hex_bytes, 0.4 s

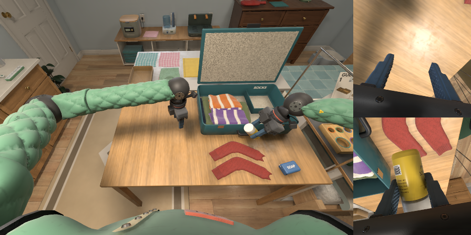R 340 604 386, -48 88 0, 0 0 -100, 41. L 0 607 455, 0 100 0, 35 0 -94, 60. Base. Head 0 52. Camera 1621, -1 79 62, 100 1 0

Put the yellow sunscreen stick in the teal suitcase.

AE05886457FBA5B7F6AAA8067FD801800800800747800800800800800
